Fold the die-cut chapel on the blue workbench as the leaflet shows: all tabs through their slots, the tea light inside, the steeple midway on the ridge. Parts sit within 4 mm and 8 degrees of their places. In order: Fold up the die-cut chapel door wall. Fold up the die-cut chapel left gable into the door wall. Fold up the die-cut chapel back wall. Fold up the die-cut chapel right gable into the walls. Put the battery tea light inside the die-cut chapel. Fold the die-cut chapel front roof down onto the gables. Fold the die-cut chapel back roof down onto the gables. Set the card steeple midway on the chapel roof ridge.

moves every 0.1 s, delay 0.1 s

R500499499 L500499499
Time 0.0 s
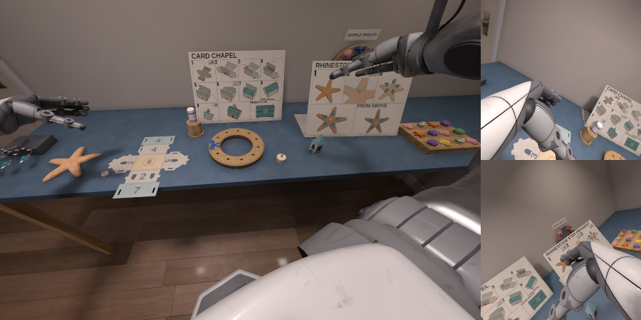C547 R566533358445553565577502563104t509490633i525612635m507613635r489613631e638562300 L393559347576546545553495415104t509510633i525388635m507387635r489387631e353576227 E472547

R500498499 L500498499
R500495499e500495500 L500495499e500497501
R500491498e500492500 L500491498e500493501
R500487498e500488500 L500487498e500488500
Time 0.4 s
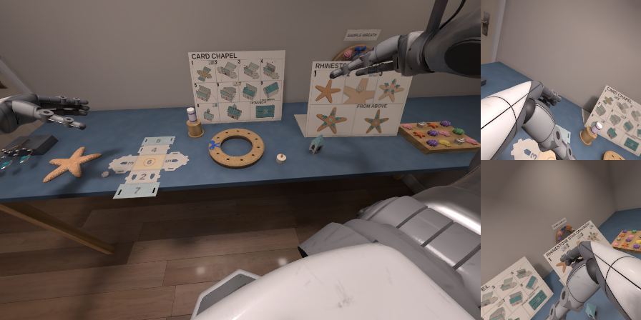C547 R566533358445553565577503563104t509490633i525612635m507613635r489613631e638562300 L393558347576546545553495415104t509510633i525388635m507387635r489387631e353575227 E472547

R500484498e500484500 L500484499e501485500
R500481499e500481500 L500481499e501482501
R500477499e500478500 L500478499e500479501
R500474499e500474501 L500474499e500476501
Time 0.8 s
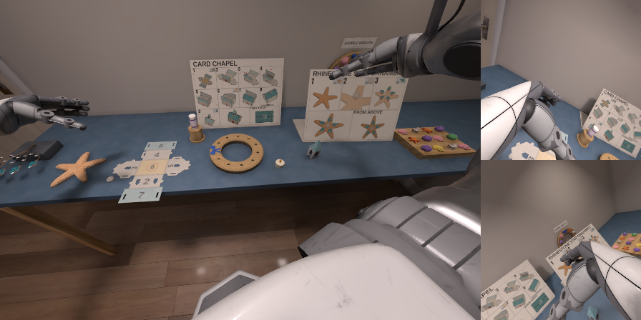C547 R566533358445553565577502563104t509490633i525612635m507613635r489613631e638562300 L393559347576546545553495415104t509510633i525388635m507387635r489387631e353576227 E472547

R500471498e500471502 L500470498e500474502
R500473498e500473501 L500473498e500476502
R500475499e500476501 L500475499e500478502
R500479499e500479500 L500479499e500480501
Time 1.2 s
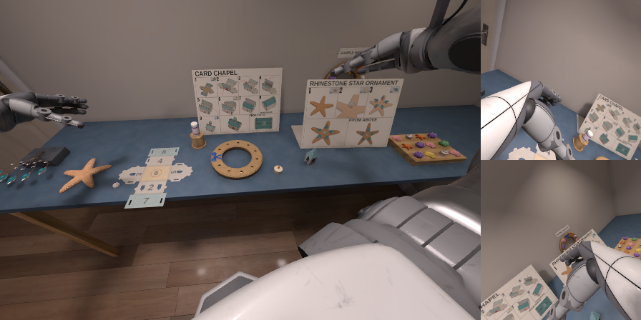C547 R566531358445553565577502563104t509490633i525612635m507613635r489613631e638561301 L393557347576546545553495415104t509510633i525388635m507387635r489387631e352575228 E472547

R500479499e500479500 L500479499e500480501
R500480498e500480500 L500480499e501481501
R500478498e500479500 L500479498e501480501
R500477498e500478500 L500478498e500479501
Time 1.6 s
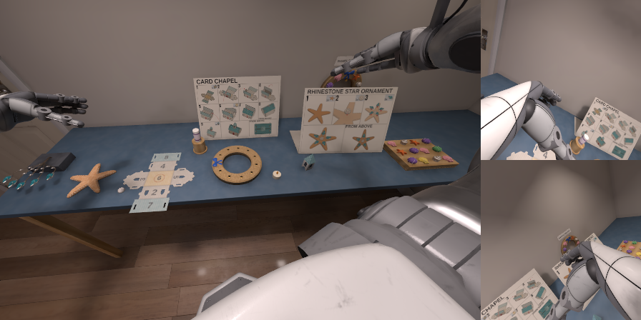C547 R566532358445553565577502563104t509490633i525612635m507613635r489613631e638561300 L393557347576546545553495415104t509510633i525388635m507387635r489387631e353575228 E472547

R500478498e500479500 L500478499e500480501
R500478499e500478500 L500478499e500480502
R500481499e500480500 L500480499e500481501
R500481498e500482500 L500481498e500482501
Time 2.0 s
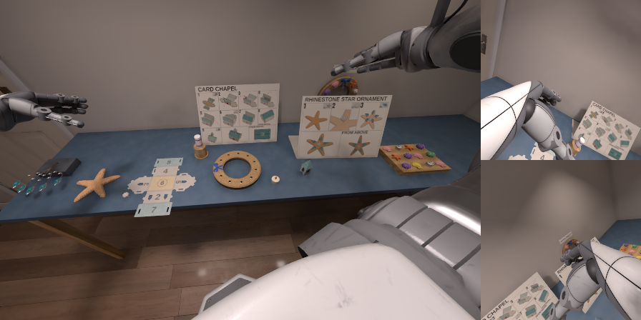C547 R566531358445553565577502563104t509490633i525612635m507613635r489613631e638560300 L393557347576546545553495415104t509510633i525388635m507387635r489387631e352574228 E472547

R500480498e500481500 L500481498e501482501
R500478499e500478500 L500478499e501480501
R500477499e500477500 L500477499e500478502
R500479498e500479501 L500478498e500480501
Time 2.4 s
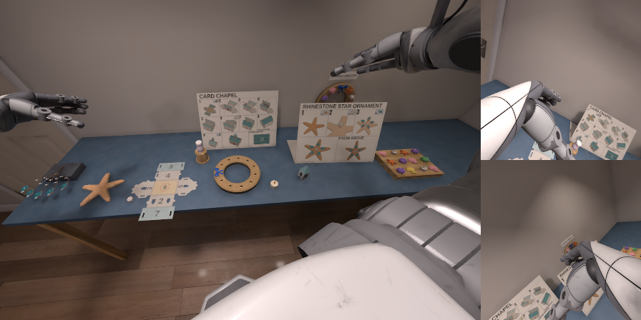C547 R566531358445553565577502563104t509490633i525612635m507613635r489613631e638561300 L393557347576546545553495415104t509510633i525388635m507387635r489387631e352575228 E472547

R500480498e500480501 L500480498e500482501
R500482498e500482500 L500482499e501484501
R500481499e500481500 L500481499e501482501
R500479499e500479500 L500479498e501480501
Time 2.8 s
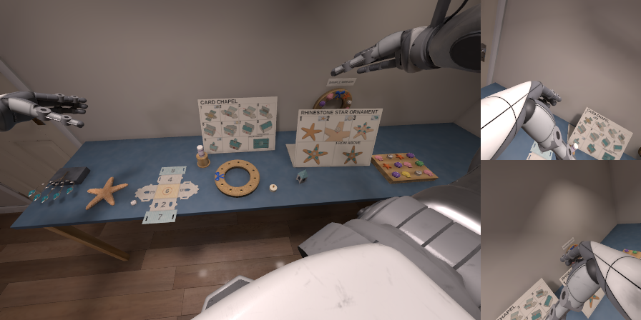C547 R566532358445553565577502563104t509490633i525612635m507613635r489613631e638561300 L393557347576546545553495415104t509510633i525388635m507387635r489387631e353575228 E472547

R500477498e500477500 L500477498e500479501
R500478498e500478500 L500478498e500479501
R500479498e500479500 L500479499e500480501
R500479498e500479500 L500479499e501481502
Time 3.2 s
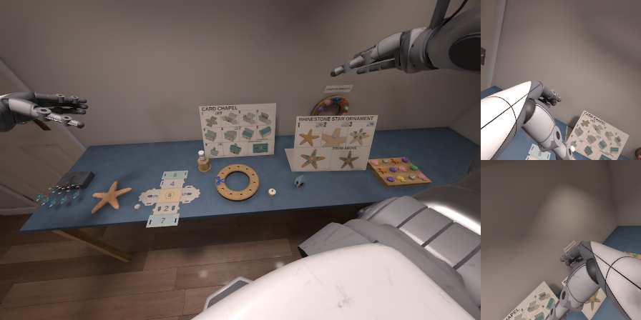C547 R566532358445553565577502563104t509490633i525612635m507613635r489613631e638561300 L393557347576546545553495415104t509510633i525388635m507387635r489387631e352575228 E472547

R500477499e500477501 L500477499e501479502
R500476499e500476501 L500476498e500477501
R500478498e500478500 L500478498e500479501
R500481498e500481499 L501481498e501482501
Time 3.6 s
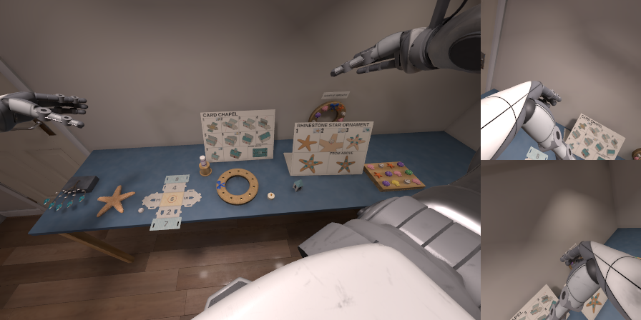C547 R566532358445553565577502563104t509490633i525612635m507613635r489613631e638561300 L393557347576546545553495415104t509510633i525388635m507387635r489387631e352575227 E472547

R500484498e500484498 L501485498e501483500
R500488498e500487499 L500488499e501487500
R500492498e500492500 L500492499e500493500
hold
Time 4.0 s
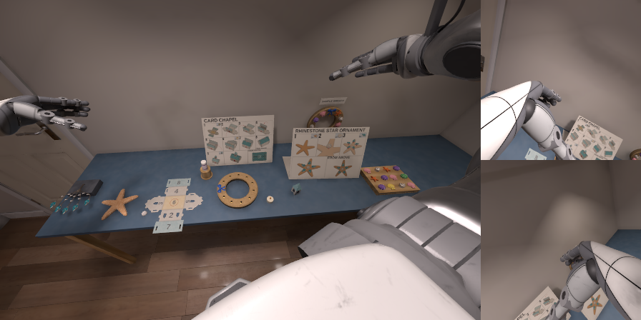C547 R566534358445553565577502563104t509490633i525612635m507613635r489613631e638563300 L393559347576546545553495415104t509510633i525388635m507387635r489387631e353576227 E472547

R500497499
hold
L500498498
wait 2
B503504494
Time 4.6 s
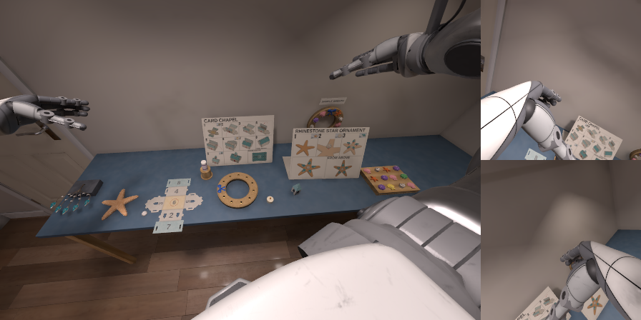C547 R566533358445553565577502563104t509490633i525612635m507613635r489613631e638562300 L393559347576546545553495415104t509510633i525388635m507387635r489387631e353576227 E472547

B508512481
B515521465
L495501499 B522529451
B527536441
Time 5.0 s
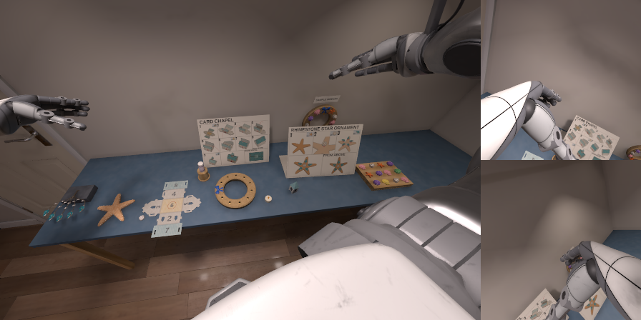C547 R566533359445552565577503563104t509490633i525612635m507613635r489613631e636562298 L392558347576547545553495415104t509510633i525388635m507387635r489387631e349576231 E472547

B530540434
B532542431
B531541432
B529537436
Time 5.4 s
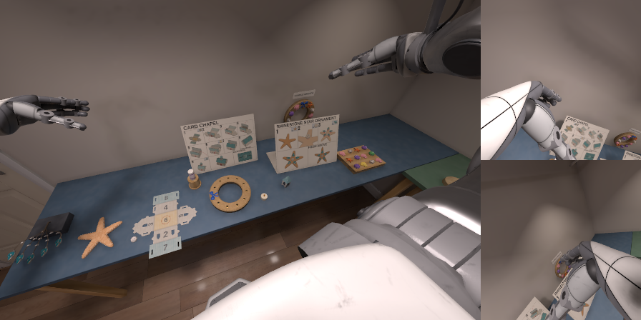C547 R566533358445553565577502563104t509490633i525612635m507613635r489613631e638562297 L393559347576546545553495415104t509510633i525388635m507387635r489387631e351576232 E472547

B525532445
B518525458
B511517473
B505507488
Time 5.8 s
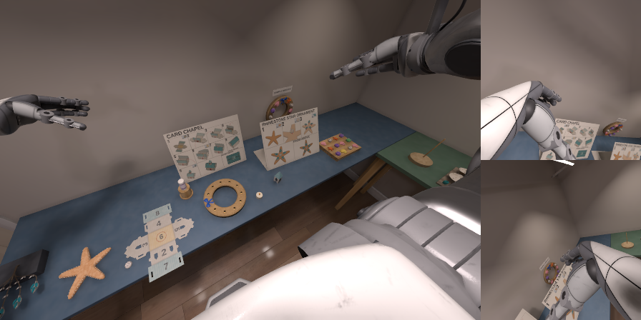C547 R567533358445553565578502563104t509490633i525612635m507613635r489613631e639562298 L393559347576546545553495415104t509510633i525388635m507387635r489387631e353575227 E472547

hold
hold
hold
hold
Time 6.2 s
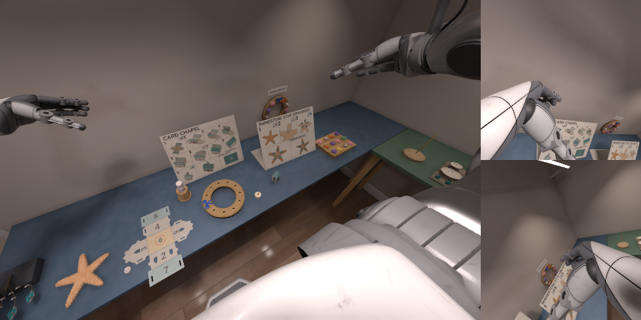C547 R566533358445552565577503563104t509490633i525612635m507613635r489613631e638562300 L393558347576547545553495415104t509510633i525388635m507387635r489387631e352575227 E472547

hold
hold
hold
hold
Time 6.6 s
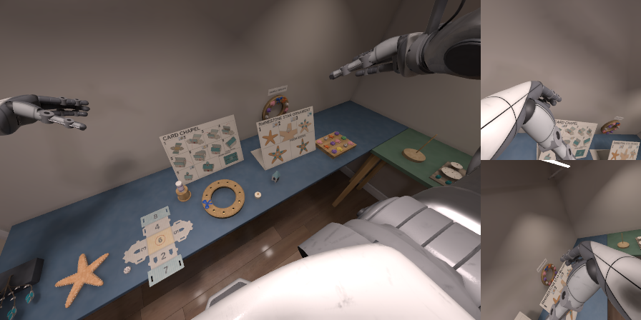C547 R566533358445553565577502563104t509490633i525612635m507613635r489613631e639562300 L393559347576546545553495415104t509510633i525388635m507387635r489387631e353575227 E472547

hold
E502501
E518505
E546514
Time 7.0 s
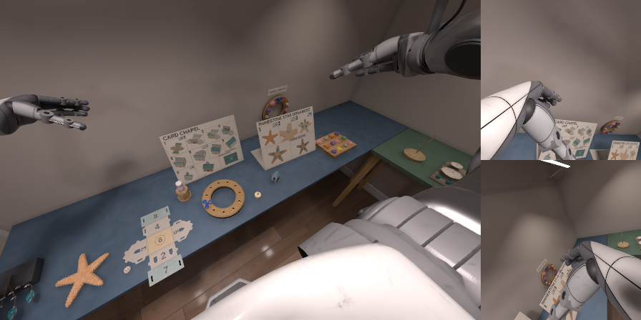C547 R567533358446553565578503563104t509490633i525612635m507613635r489613631e639562299 L393558348576546545553495415104t509510633i525388635m507387635r489387631e352575228 E472547

E580524
E608533
E624538
E623538
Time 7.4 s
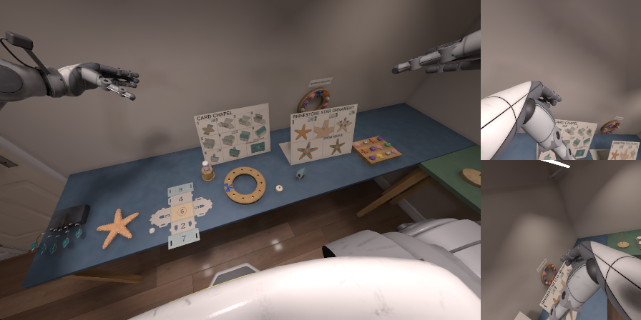C553 R606531329471553580594502533104t509490633i525612635m507613635r489613631e654560249 L440556378587546516521495402104t509510633i525388635m507387635r489387631e361573279 E492553

E606532
E574522
hold
hold
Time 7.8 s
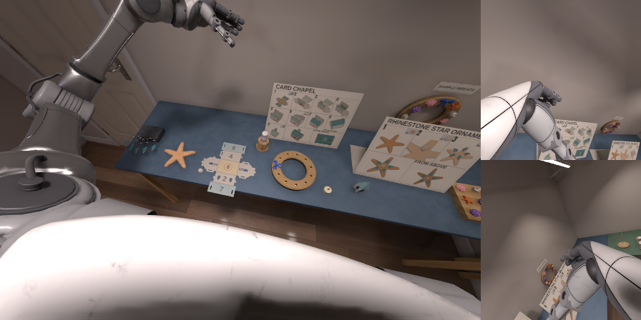C561 R638529277507553585599502490104t509490633i525612635m507613635r489613631e647558185 L507554392586546478478495403104t509510633i525388635m507387635r489387631e394571335 E516560

hold
hold
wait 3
Rm500499500
Ri497500500m499484499r500491501
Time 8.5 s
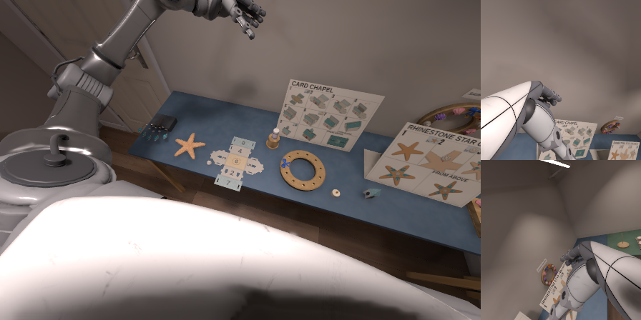C561 R639529272510553584599502487104t509490633i525612635m507613635r489613631e646558180 L512554392585546475474495403104t509510633i525388635m507387635r489387631e397571339 E518561

Ri494500500m498457486r499460495
Ri493500499m499442461r500434467
Ri495500499m501455450r500445446
Rm502479462r502474452
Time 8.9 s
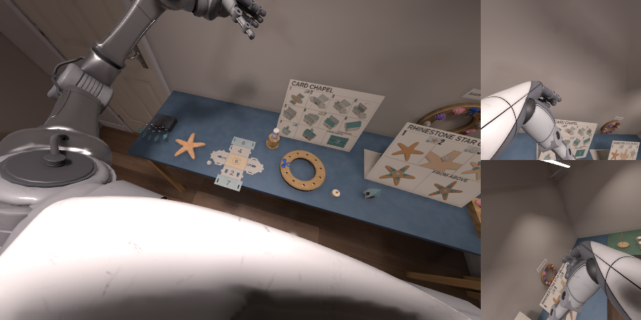C561 R639529272510553584599503486076t509490633i518612634m505552598r488547600e646558180 L512554392585546475474495403104t509510633i525388635m507387635r489387631e397571339 E518561

Rm501495483r501497474
Rm501499495r501500491
Rm500500498r500500495
hold
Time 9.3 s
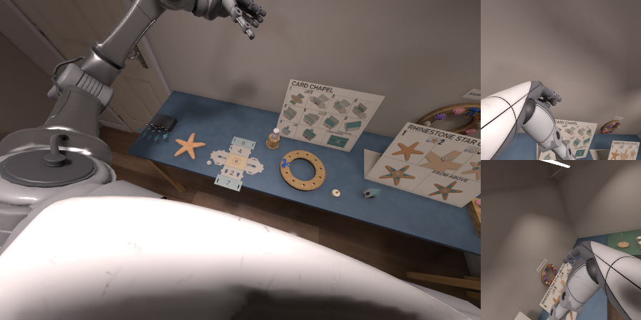C561 R639529272510553584599502487074t509490633i517612634m507547581r489543573e646558180 L512554392585546475474495403104t509510633i525388635m507387635r489387631e397571339 E518561

Li499500500m500505500r500501500
Li496500500m499530495r499519501
Li494500500m499557473r499551488
Li493500500m500555455r500566456
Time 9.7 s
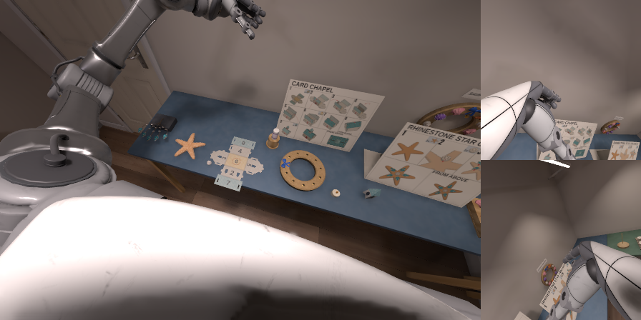C561 R639529272510553584599502487074t509490633i517612634m507547580r489543571e646558180 L512554392585546475474495403089t509510633i521388635m506421628r488411631e397571339 E518561

Lm501531453r501545445
Lm500510473r502517459
Lm501502490r501501481
Lm500500497r500500493
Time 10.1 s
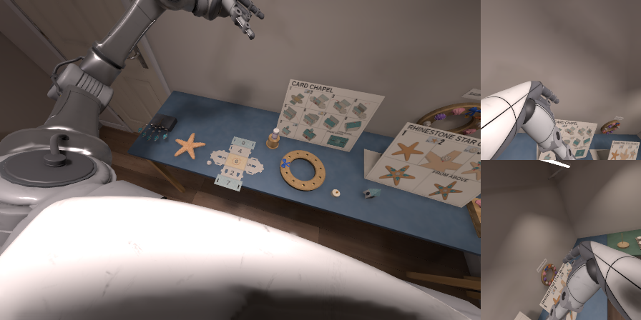C561 R639529272510553584599502487074t509490633i517612634m507547580r489543571e646558180 L512554392585546475474495403073t509510633i517388634m506453582r489457575e397571339 E518561

Lr500500496
Lm500500499
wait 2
R476494512506490510500t501505501i500491502e500490497 L501500489489498492500t501495501i500508502
R452490525511481521500t501508501i499488502e503485504 L504501479479497484500t501492501i499512502
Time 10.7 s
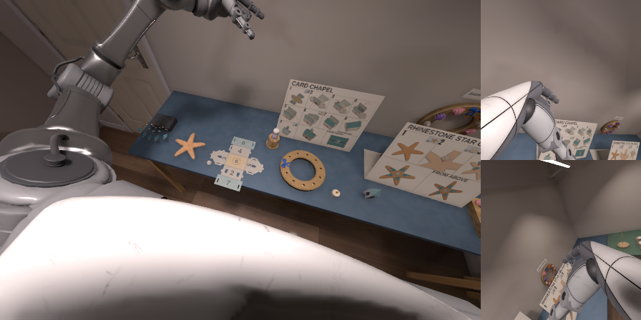C561 R638528273508552585599504488073t509490633i517612634m507547580r489543571e645556180 L512554391586545475475494403073t509510633i517388634m506453581r489457571e397572338 E518561

R440488527512478527500t501511500i499486501e506489511 L504501476475497481500t502489501i500513501
R438489524511478530500t502510500i500489498e507497517 L503501477474497481500t502490500i500511499
R438491520509479533500t502510499i500491496e507501518 L502502479474497482500t501491499i500509496
R438493515506480535500t501508498i500497499 L501502481474497483500t502491496i500509493
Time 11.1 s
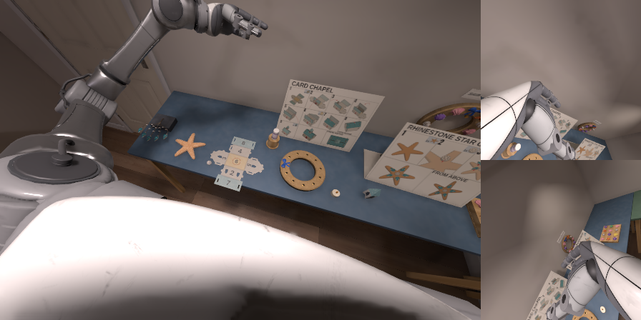C561 R611523285464530588588543521051t511503634i516594634m507547580r489543571e648552186 L515553381595509469474464410052t511497634i516405635m507453581r489457571e395583333 E518561

R439495508502482536500i500498498 L500502482473497483500t502491493i500505495
R441497504498483538500t500503500i500497500 L498502483473497484500t501495495i500504495
R446500502495486539500t500508501i501491499m500500498r500500498 L497504485473498484500t501496495i500503496
R450502500491488538500t500501499i500499500m500501500r501500500 L497505488472498484500t500496499i500503499m500500499
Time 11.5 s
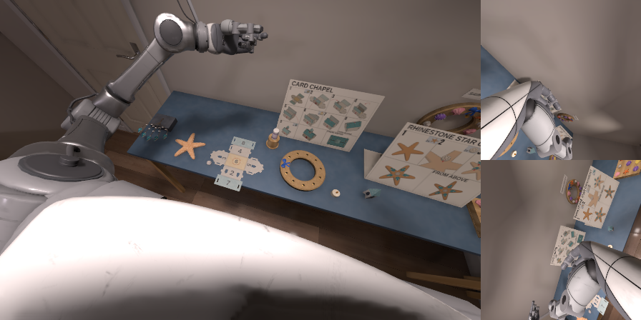C561 R584521289435501576546580538042t512510633i516590632m507547580r489543571e650550191 L515553374594474478466438429037t513487628i516413628m507453581r489457571e393592326 E518561

R455504499487489538500t500505499i500496499m500500499r500500499e501495503 L496506490472498485500t501488499i501510499m500500497r500499498
R459506499485491537500t500509499i500493499m500500497r500500497 L495507491473498486500t501499498i500500499m501500500r500499500
R465509500482494536500t500497499i500504500m500499501r500500501 L494509492472498486500t499497500i500504499m501500500r500500499
R470511501479496533500t499494498m500500502r500500502 L494510494473498487500t500493499i501507497m500500497r500500497
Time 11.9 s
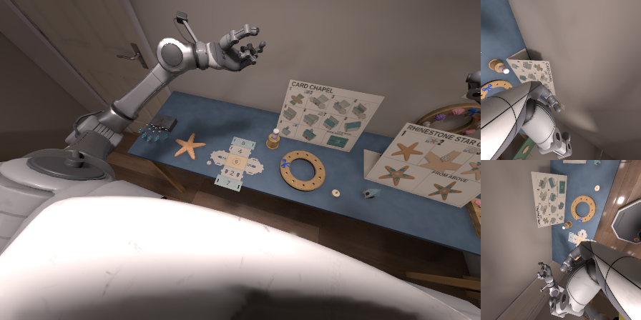C561 R566523290433477570491597523030t513518632i517582632m507547578r489543569e650547192 L513556371586449498453423458028t514480626i517419626m507453579r489456570e392600319 E518561

R478510501482498526500 L495508495479498489500t500502500i500499500m499500501r500500501
R486507501486499519500 L496507497484499492500t499505498i499493500r500500502
R490506500489499515500e503506508 L497506498487499494500t499507499
R490506500489499514500e507528530 L497505498488499495500
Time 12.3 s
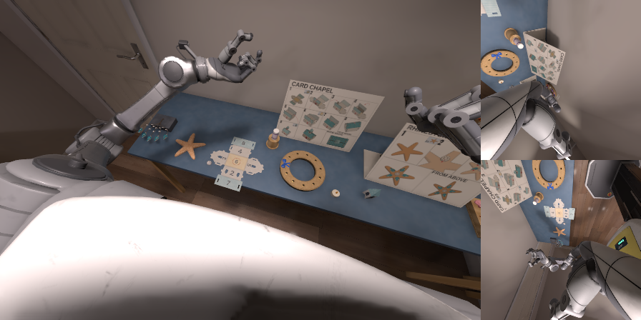C561 R558526291441473576456590498042t512511630i517591632m507547580r489543571e651545194 L511559371577439518442421481031t514482625i516417625m506453580r489456571e391604315 E518561

R487505502486498518500e509551552 L496507498484499493500
R482502504482496526500e503565567 L495512498477498490500
R479499504479494531500e494567567 L493517498473497488500
R479494502479492533500e483567562 L491519497472497487500
